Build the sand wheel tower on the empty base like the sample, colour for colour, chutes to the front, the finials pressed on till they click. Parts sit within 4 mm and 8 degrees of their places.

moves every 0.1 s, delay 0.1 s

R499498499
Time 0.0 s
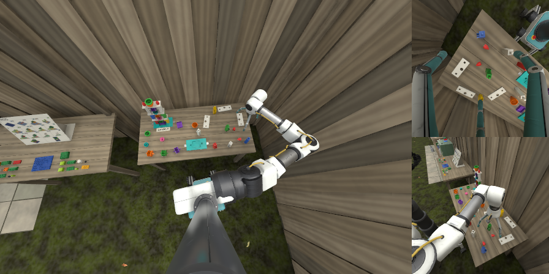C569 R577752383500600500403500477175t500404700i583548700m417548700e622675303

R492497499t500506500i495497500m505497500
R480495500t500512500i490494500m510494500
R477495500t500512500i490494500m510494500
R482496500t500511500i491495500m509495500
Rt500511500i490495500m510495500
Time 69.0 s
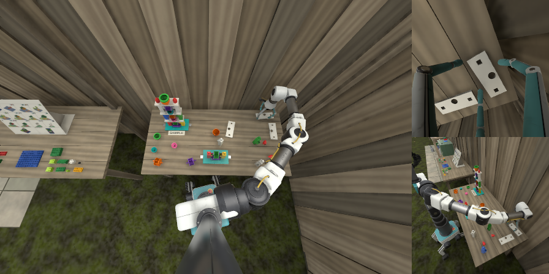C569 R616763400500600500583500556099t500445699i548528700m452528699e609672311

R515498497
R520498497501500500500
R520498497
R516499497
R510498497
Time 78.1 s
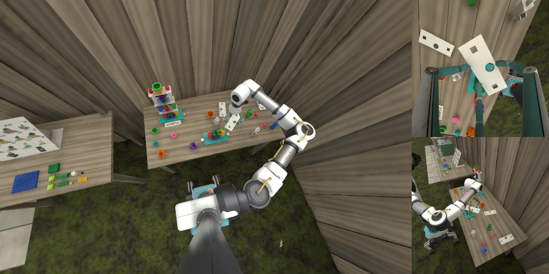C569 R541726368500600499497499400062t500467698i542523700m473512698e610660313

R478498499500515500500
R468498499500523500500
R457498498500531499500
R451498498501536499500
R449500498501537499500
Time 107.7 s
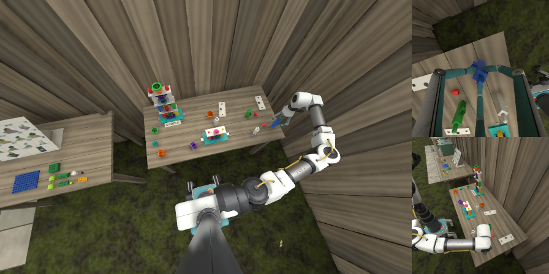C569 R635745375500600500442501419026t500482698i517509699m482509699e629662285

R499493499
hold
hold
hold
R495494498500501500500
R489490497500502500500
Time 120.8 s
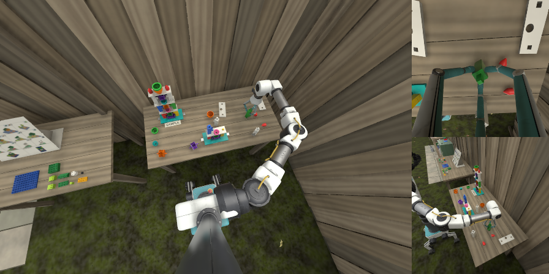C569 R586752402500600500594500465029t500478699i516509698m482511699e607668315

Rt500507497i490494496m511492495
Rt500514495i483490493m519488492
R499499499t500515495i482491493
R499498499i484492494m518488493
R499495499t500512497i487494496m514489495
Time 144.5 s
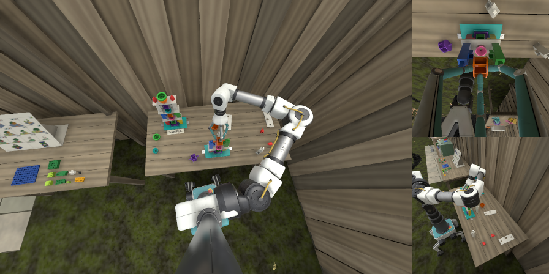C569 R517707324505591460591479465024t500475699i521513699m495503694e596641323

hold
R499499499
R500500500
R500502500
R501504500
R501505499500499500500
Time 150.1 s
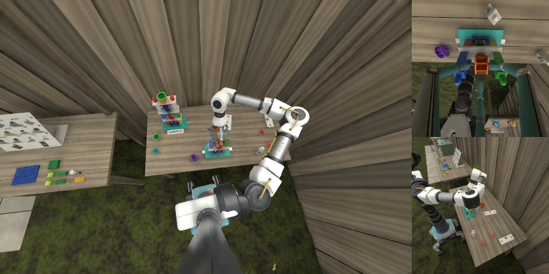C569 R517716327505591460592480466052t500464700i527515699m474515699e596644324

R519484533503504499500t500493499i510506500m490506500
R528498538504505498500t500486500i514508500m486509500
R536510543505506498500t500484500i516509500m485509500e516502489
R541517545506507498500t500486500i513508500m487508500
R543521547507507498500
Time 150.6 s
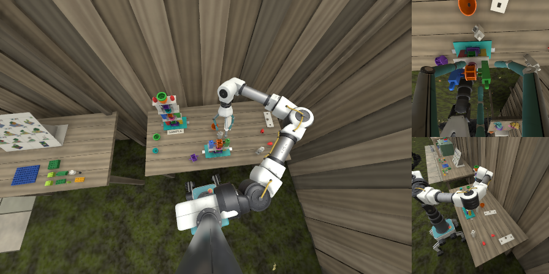C569 R529714344504593464589480458091t500448700i545526700m456526699e600643321

R544522547507507498500i504502500m496502500
R544523547507507497500
R544522547507508497500
R544522547507508498500
R544522547507508498500e503506498
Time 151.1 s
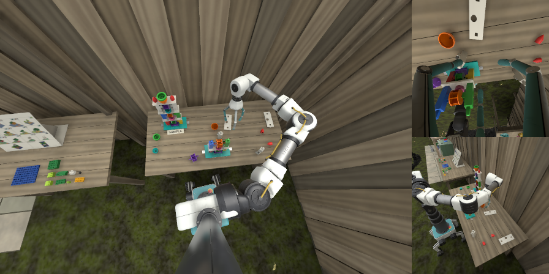C569 R545723363503596471583481448099t500444700i548528700m452528699e603646319

R546522545507508498500
R547522541507508498500
R551522533507508498500
R556522526507507499500
R560522518507507499500
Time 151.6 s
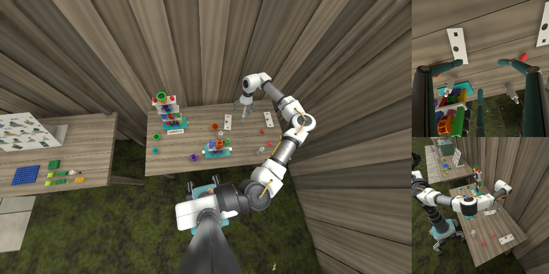C569 R567734382502598480576485436099t500444700i548528700m452528699e606650317

R563523513507508499500
R564522511507508499500
R565522510507508499500
R565522509506508499500e512509488
R565522509506508499500
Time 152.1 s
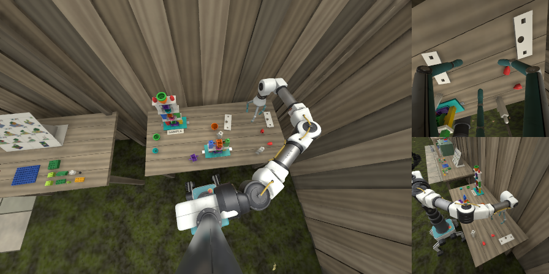C569 R591743388501599488569491428099t500444700i548528700m452528699e612654311

R565522509506508500500
R565522509507508500500
R563523509507508500500
R558524508506507499500
R548525506505506499500
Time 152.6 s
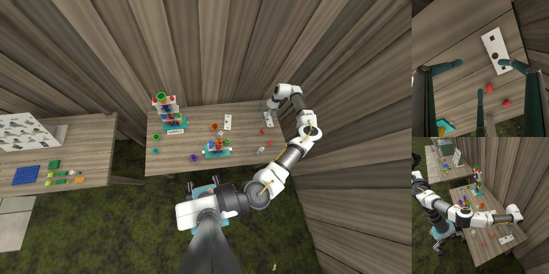C569 R617753392500600496560497420099t500444700i548528700m452528699e615658307

R536525504504504499500
R521521502
R510516500502501500500
R503509499
hold
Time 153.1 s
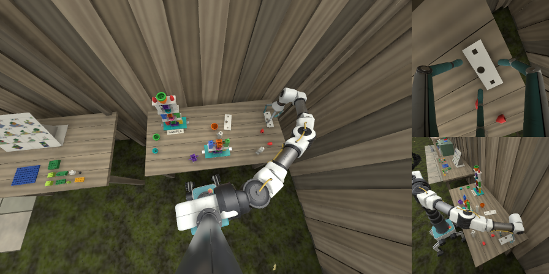C569 R629763395500600500556500417099t500444700i548528700m452528699e613665309

R499500498
hold
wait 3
R498497497
hold
hold
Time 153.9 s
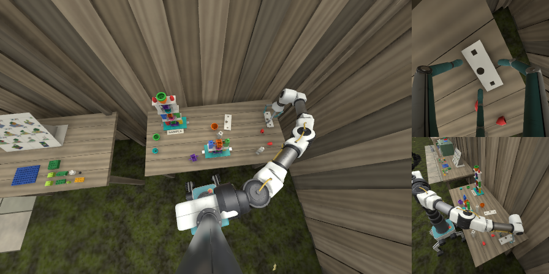C569 R629764394500600500556500417099t500444700i548528700m452528699e613665309

hold
R499501497
R498505496500501500500
R497512495
R497517495i499500500m501500500
R497517496t500505500i494496500m506496500
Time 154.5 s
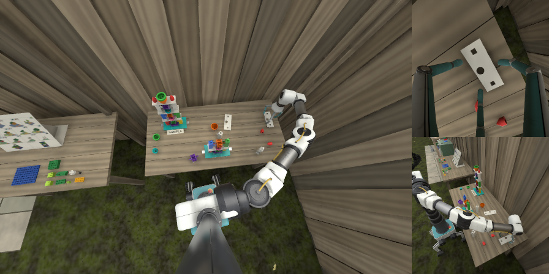C569 R629765394500600500556500417099t500444700i548528700m452528699e613665308

R498513496500500499500t500502500i499499500m501499500
R498506497t500505500i494496500m506496500
Rt500498500i502502500m497502500
hold
Rt500503500i498499500m502499500
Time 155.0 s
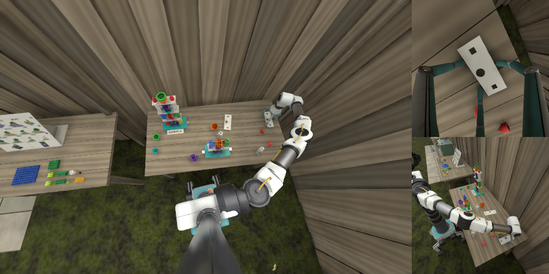C569 R629771393500600500556500417089t500448700i544525700m456525699e613668309

Rt500510500i491495500m508496500
Rt500512500i490494500m511494500
Rt500512500i490494500m510494500
Rt500502500i496498500m503498500
Rt500507499i487492498m510495499
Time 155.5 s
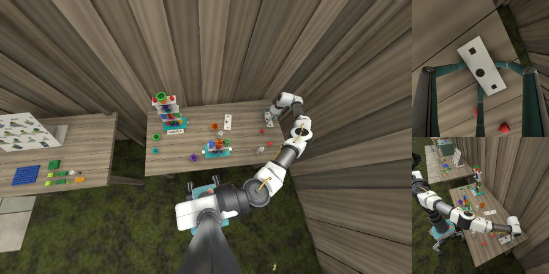C569 R629771393500600500556500417075t500458700i540523700m462521699e613668309

Rt500512497i478487495m518491496
Rt500515497i476486495m520491496
Rt500518497i473483494m520493496
R499495498i475484495m517498497
R499490498t500514498i475483495m518499498
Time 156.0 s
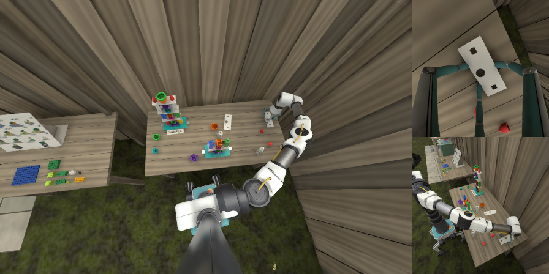C569 R629771393501600500556500417067t500462698i539523699m467515698e613668309

R499482498i476482495m518500497
R499475499m518500497
R499475498
R499480498t500513497i473484494m516491496
R499488498
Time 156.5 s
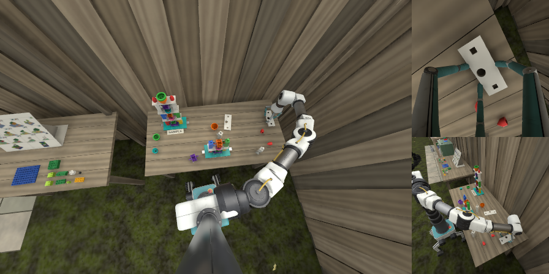C569 R629764393501600500556500417067t500463698i541523700m470517698e615664307

hold
Ri475482495m514498498
Ri475481495m515501498
hold
hold
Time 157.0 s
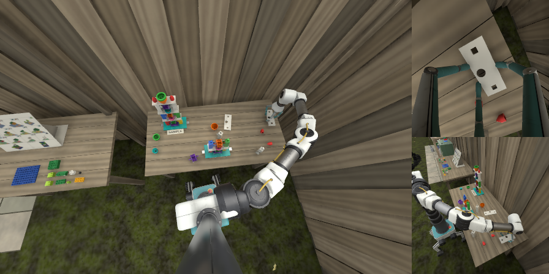C569 R629762393500600500556500417063t500465698i539525700m471511698e615664307

R494494497500498500500
R488491496500495500500t500511498i475480494m515501497
R478484493500488500500
R468478491500482500500e506486494
R457472488500476500500e508483492
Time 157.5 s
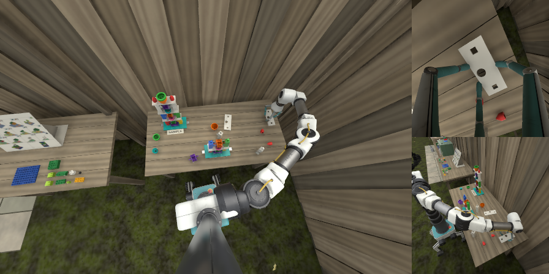C569 R624760392500600500562500421063t500465698i541524700m472513698e617661304

R450468487500472500500i472484494m513496497e508485490
R446466485499470500500e506487492
R444464485499469500500
R444464486499469501500i474482495m515498497
R445465486500470501500
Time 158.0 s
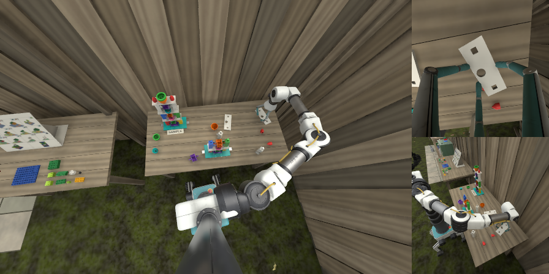C569 R606749388501600500586499448062t500465698i540525700m471511698e620655301

R449468487500472501500
R454471488500475500500i475481495m515499497
R465477490499480500500
R475484493499486500500
R486490495
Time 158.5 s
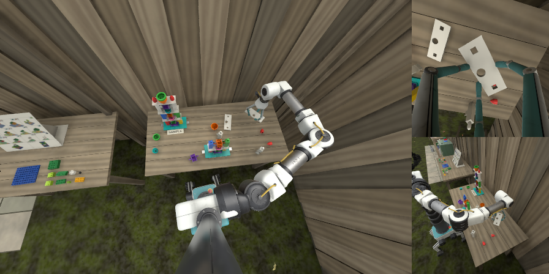C569 R586737384501600500599500484062t500465698i540524700m472511698e620652301

hold
Rm515500497
hold
hold
hold
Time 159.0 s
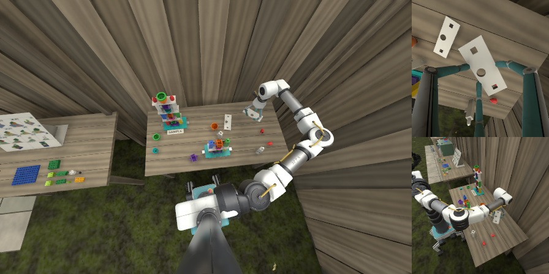C569 R583734383500600500600500491062t500465698i541524700m472512698e620652301

hold
R500499500
Ri474481494m515500497
R500499500
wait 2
B498502499
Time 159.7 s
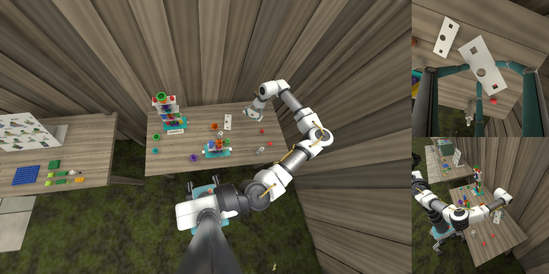C569 R583735383500600500600500491063t500465698i541524700m472512698e620652302

B492509496
B484520492
B476531487
B470540484
B465547481
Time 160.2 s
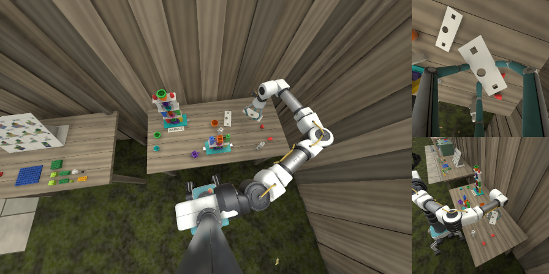C569 R580735382500600500600500491062t500465698i541524700m472512698e616651301

B462550480
B461550479
B462547480
B465543481
B470537484
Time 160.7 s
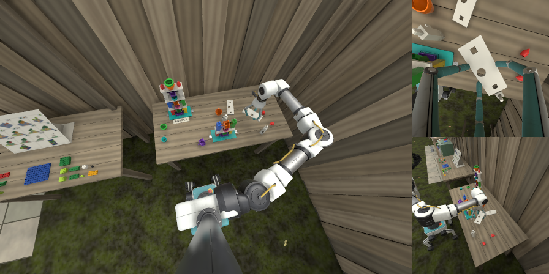C569 R583734383500600500600500491062t500465698i541524700m472512698e621651306

B477529488
B485519492
B494508496
hold
hold
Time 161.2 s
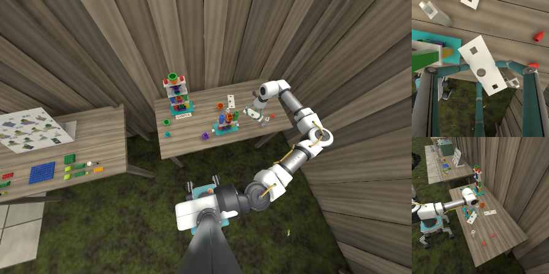C569 R586735384500600500600500491062t500465698i541524700m472512698e622652303

hold
hold
hold
hold
hold
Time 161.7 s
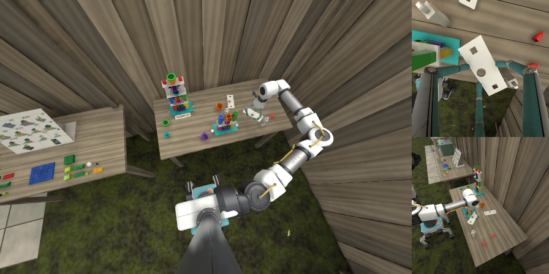C569 R583735383500600500600500491062t500465698i541524700m472512698e620652302

hold
hold
R498493498500498500500
R495486497500496500500
R491474496500492500500
R487462495500488500500
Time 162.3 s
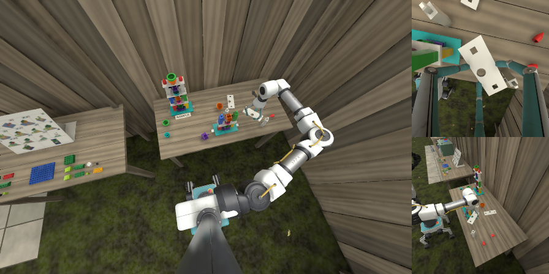C569 R583733383500600500600500492062t500465698i541524700m472512698e620651302

R483451495500483500500
R479442494500480500500i474481494m515501497
R478438493500479500500
R477437493500479500500
R474441492500479500500i472484494m513496497e490480507
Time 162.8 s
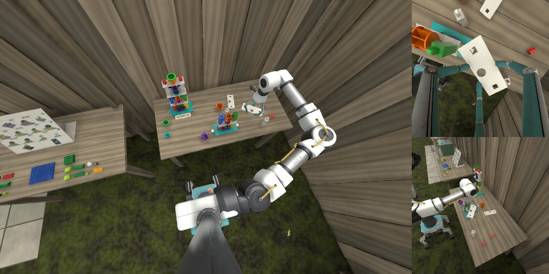C569 R576712381500600500598500518063t500465698i542523700m473513698e618645303

R470447491500478500500
R461459489500478500500
R453472486500478499500
R446488484500478499500
R442500483500479500500i475482495m515499497
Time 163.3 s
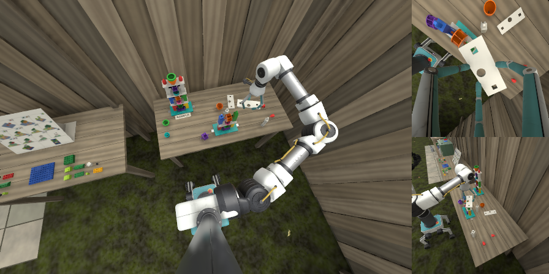C569 R561694377500600500588500547062t500465698i540525700m472511698e613638308

R442512484500479500500
R446520485500481500500
R456526487500484500500e487503513
R468527490500488501500
R481523493500493501500
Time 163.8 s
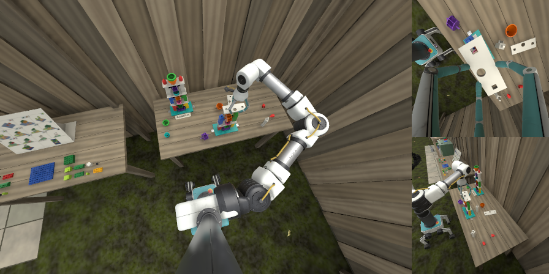C569 R540701371501600500572499570062t500465698i540524700m472511698e607639314

R490517496
R496510498i475481495m515500497
hold
hold
hold
